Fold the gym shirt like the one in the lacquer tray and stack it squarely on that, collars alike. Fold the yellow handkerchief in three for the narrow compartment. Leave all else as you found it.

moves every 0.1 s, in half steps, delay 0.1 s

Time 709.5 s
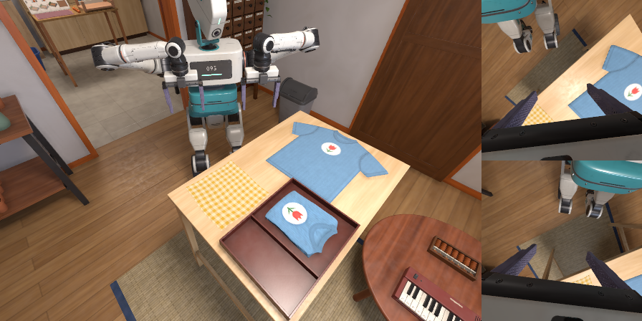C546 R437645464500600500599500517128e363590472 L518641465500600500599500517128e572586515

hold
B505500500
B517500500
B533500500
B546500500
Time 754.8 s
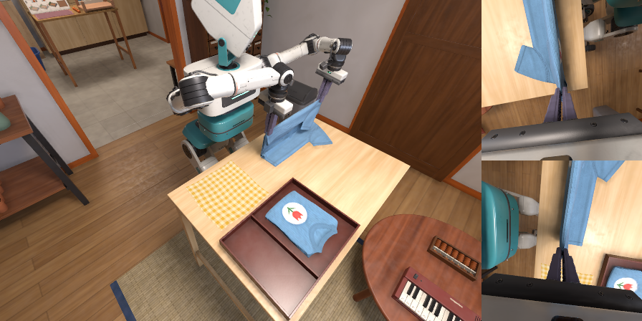C546 R527652433493599508568511428005e467582390 L598653498492599509432489572005e592606563

R518510480503500501500 L520510481503500503500
R520512479501500502500 L520512479
R520514481501500504500 L518514480501500502500
R517514483503500503500 L517514483503500501500
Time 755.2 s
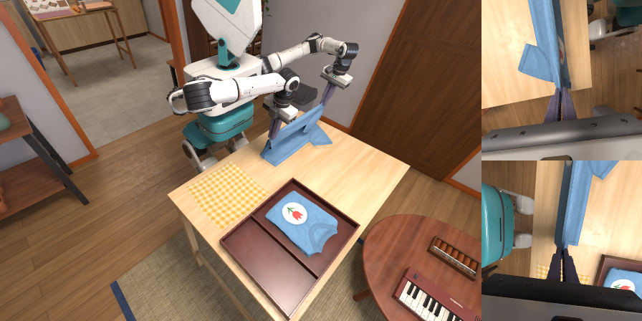C546 R531655428491599510568513428005e470585390 L602655494490599510432486572005e594604558

R515516483 L516516485503500501500
R515518483503500501500 L516518485503500501500
R516518485503500503500 L516520485503500501500
R513520484 L514520486503500503500
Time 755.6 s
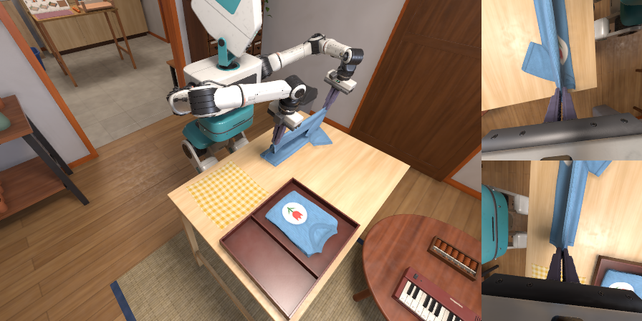C546 R535659425489599512568516428005e473589389 L606659490489599513432483572005e595604553

R513522484501500502500 L514522486
R514524486501500504500 L514522486501500502500
R514524486503500503500 L514524486503500501500
R514522486503500501500 L516524485503500501500e504494477
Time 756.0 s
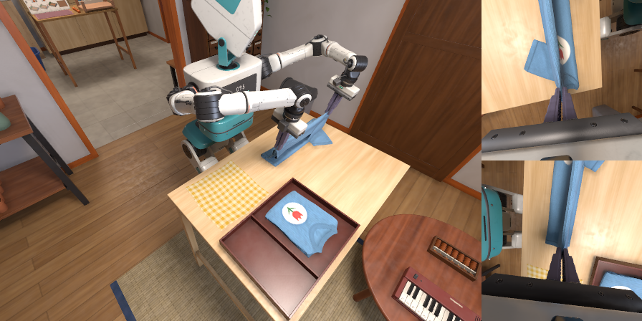C546 R538664421487598514567519429005e476593389 L609664487487598515433480571005e597604549

R513522484503500501500 L516522485503500503500
R514524486 L514520486
R514524486501500504500 L514524486501500502500
R516522485 L514522486503500501500
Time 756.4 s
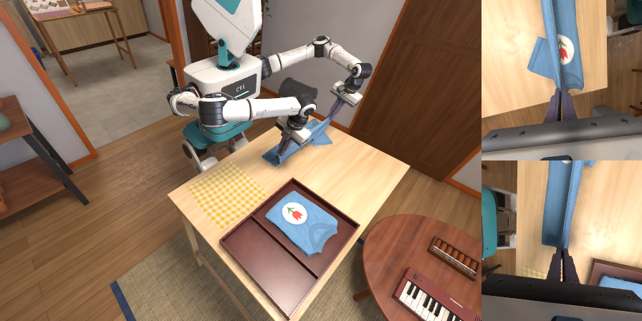C546 R541669418485598516567522429005e479597389 L612669484485597517433478571005e598604543

R515522483503500501500 L516522485503500503500
R515522483503500501500 L515522483
R515522483503500503500 L515524483503500501500
R515522483 L516524485503500501500
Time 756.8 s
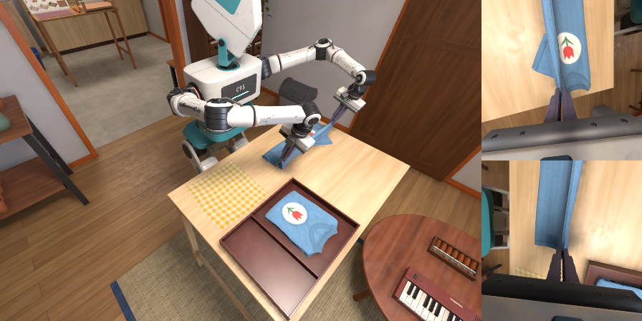C546 R544674415483597518567524430005e482602390 L615674481483597519434475570005e599605537

R515524483503500501500 L515522483503500501500
R515522483503500501500 L515520483503500501500
R515520483501500504500 L516520485501500502500
R516518485501500504500 L516518485501500502500
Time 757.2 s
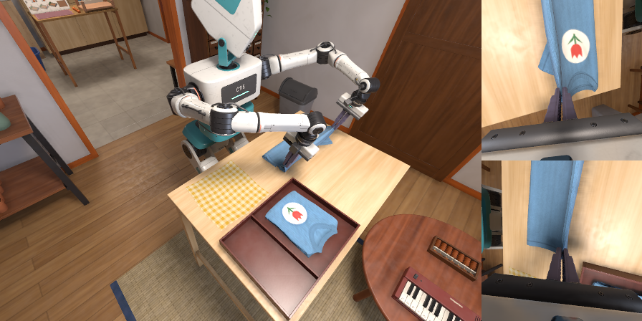C546 R548679411482596520566527430005e486607392 L618679477481596521434472570005e600607530

R514518486 L514518486503500501500
R512516487501500502500 L514516486503500501500
R512514487 L514514486
R514512486503500501500 L514512486503500501500
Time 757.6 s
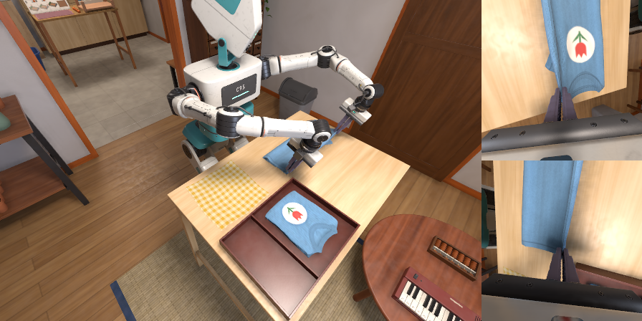C546 R551683408479595521566530431005e490611394 L622683474480595522434470569005e600609524

R512512487 L513512488
R512510487501500502500 L513512488
R511508489 L511510489500500500500
R511510489501500502500 L511508489501500502500
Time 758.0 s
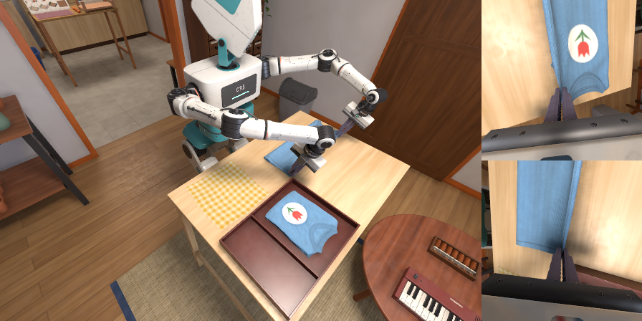C546 R554685405479595523565531431005e494614397 L624685471479595523435469569005e600611519

R510508487 L511508489503500501500
hold
R501502497
L500500500
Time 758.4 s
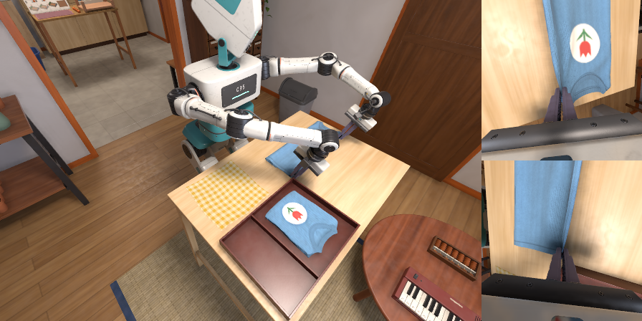C546 R555686403478595523565532431005e496616400 L626687469478594524435467568005e600612515

hold
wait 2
R500496500500500500520 L500496500498500501520
R500494500499500498540 L502490499496500500540
R500494500499500496540 L502492499497500497540
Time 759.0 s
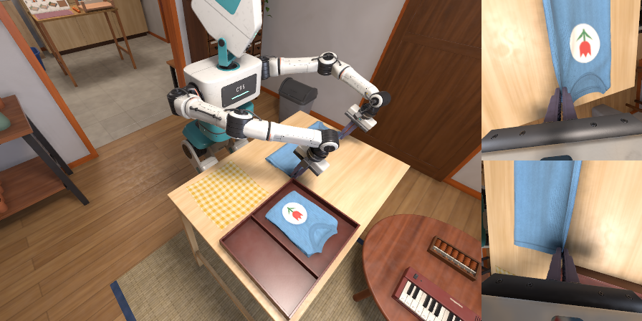C546 R555686403478595523565532431005e496615399 L626686469478595523435468569005e600611516

R500496500497500499540 L502496499499500498540
R502498499497500499540 L502498499499500498540
R502498499499500498524 L500498500497500499532
hold
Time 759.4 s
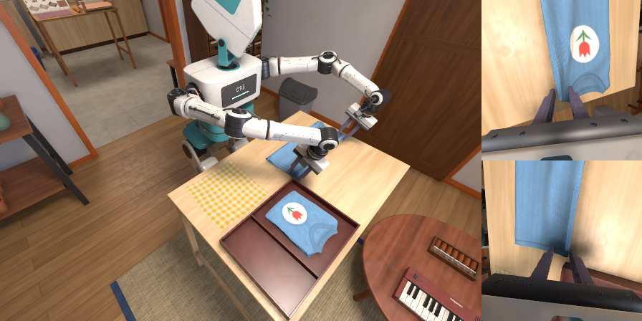C546 R555685403480595522566530431046e495614398 L626685469479595522434470569045e600611517

R500498500 L500498500
R501494502497500497500 L502496499497500497500
R500488500493500494500 L502490499493500494500
R502482499491500493500e483470490 L500482500493500492500
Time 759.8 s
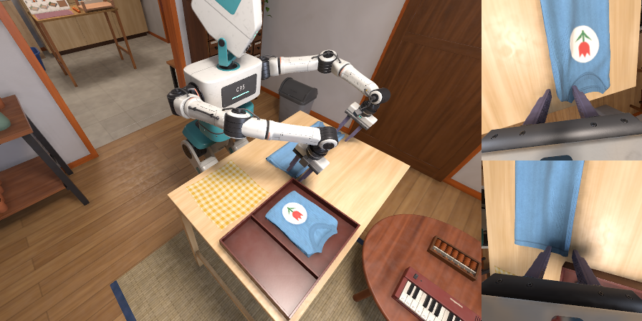C546 R555684403481596520566527430054e493612396 L626684469481596520434473570054e600610520

R502478499493500492500e483468490 L499478498493500492500
R501474497493500492500e483470490 L501472497493500492500
R501472497493500494500 L502470499493500494500
R500480500497500497500 L500482500
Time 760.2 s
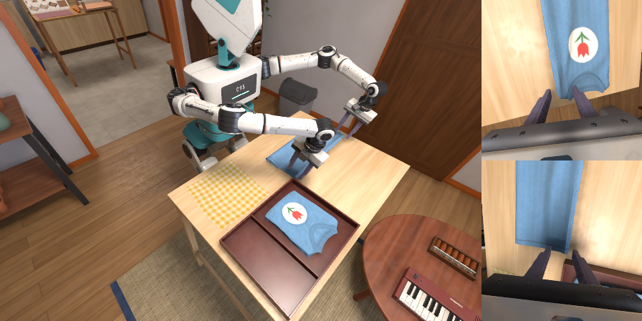C546 R556680403486598515567520429054e490607395 L626679469486598515433480571054e600607525

L500494500497500499500
hold
hold
hold
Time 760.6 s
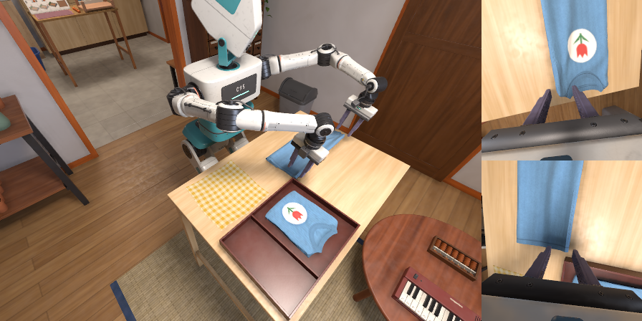C546 R556677403488598513567518428054e489605395 L626677469488599512432483572054e600606527

R500492500e500490500 L500492500e498486494
R500478500e500476500 L500478500e499470496
R500462500e500462500 L500462500e499460498
R500452500e500456500 L500452500e499458498
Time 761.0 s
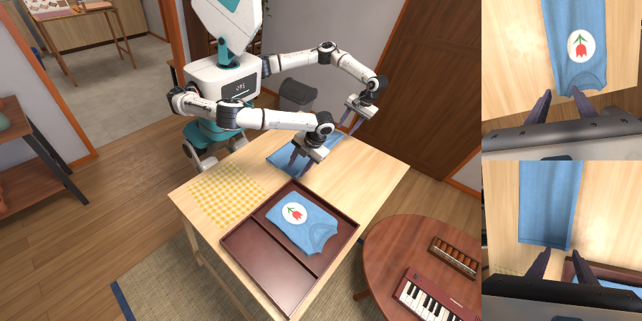C546 R556673403488598513568518428054e489600395 L627673469488598512432483572054e600600527

R500450500e498456501 L500450500e499458498
R500456500e500460500 L500456500e499460498
R500462500e500462500 L500464500e499462498
R500466500e500464500 L500466500e501464497
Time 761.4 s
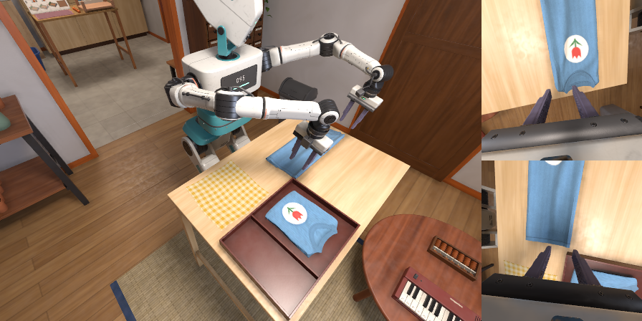C546 R556663403488598513568518428054e489591395 L627663469488598512432483572054e599591526

R500464500e499464498 L500464500e500464500
R500462500e499460498 L500460500e500462500
R500464500e499458498 L500464500e500460500
R500474500e499464498 L501474502e502464499
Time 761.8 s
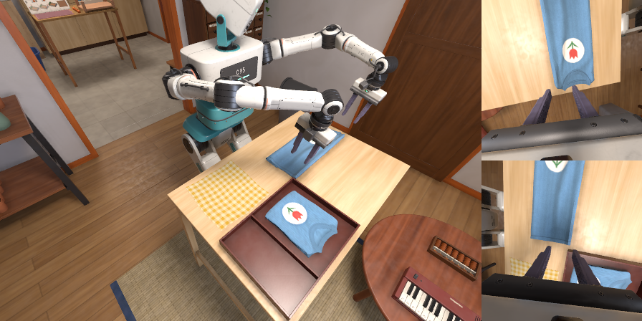C546 R556655403488598513567518428054e489582395 L627654468488599512432483572054e600583526

R500488500 L501488502
L500498500
hold
hold
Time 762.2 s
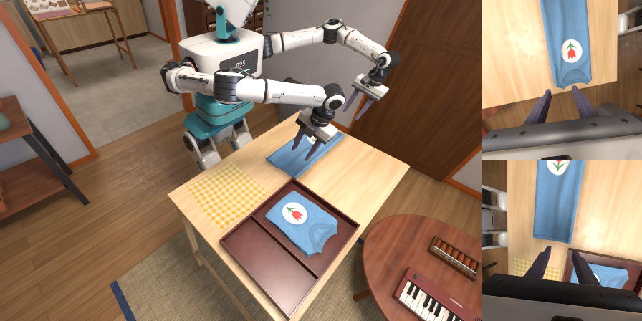C546 R556652403488598513567518428054e489580395 L627652469488598512432483572054e600580527

hold
hold
L499500496 B500500501
R503500501 B500500503
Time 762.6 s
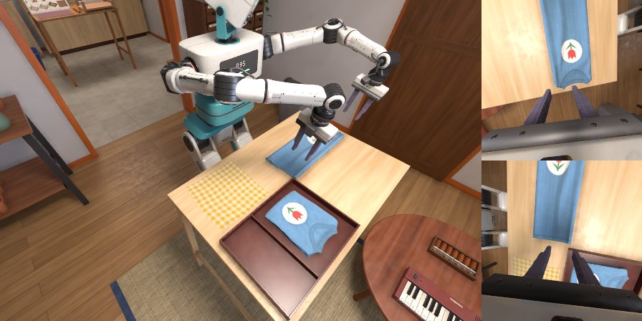C546 R556652403488598513568518429054e489580395 L626652469488598512432483572054e600580527

R503500503500498500500 L500500494 B500500505
R505500507 L499500492500502500500 B500500507
R507500506500498500500 L498500490 B500500510
R507500506 L497500486500502500500 B500500512
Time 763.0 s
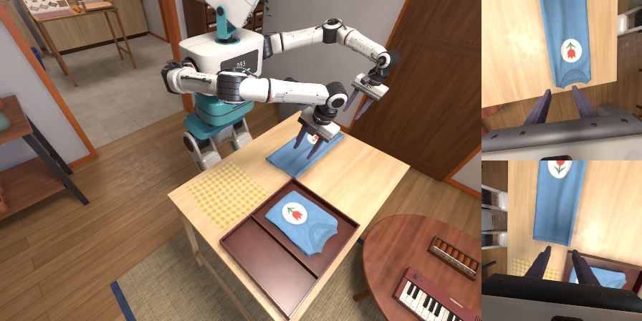C546 R559652406487598513570518431054e492580396 L627652470488598512431483571054e599580528

R507500506500498500500 L497500482500504500500 B500500514
R506500506 L496498476500506500500 B500500515
R506500504500498500500 L495500472500506500500 B500500517
R504500505 L494500468500506500500 B500500518
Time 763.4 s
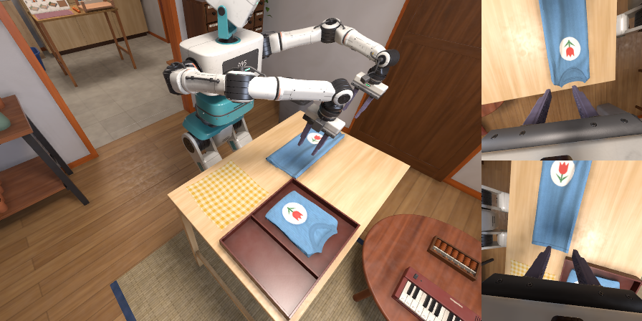C546 R564652411487598512574518435054e499581399 L627652472488598512431482570054e597580529

R504500505500498500500 L495500466500506500500 B500500520
R504500505 L495500462500506500500 B500500521
R503500503 L492500459500506500500 B500500522
R503500503 L492500456500508500500 B500500522
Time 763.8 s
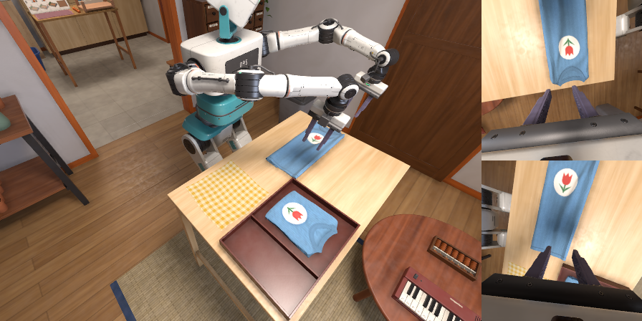C546 R571652418486598511579518441054e506581402 L627652474487598512430482569054e595581528

R502500501500498498500 L493498454500508500500 B500500523
R500500502 L491500455500508500500 B500500523
R500498502 L492500455500510500500 B500500523
L493500453500510500500 B500500523
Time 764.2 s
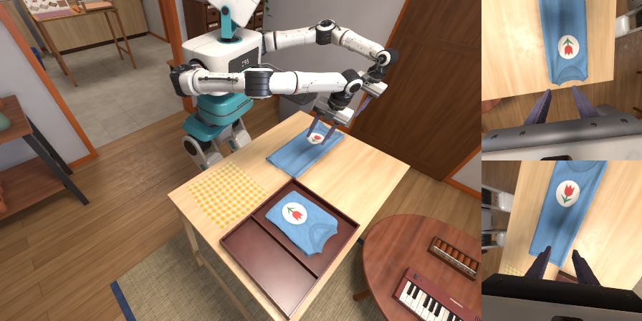C546 R576652426486598510583517447054e512581405 L628652475487598512430482569054e591582527

L493500450500508498500 B500500523
R500500498 L492500451500508498500 B500500522
L491500453500510500500 B500500521
R498500496 L492500455500508500500 B500500520
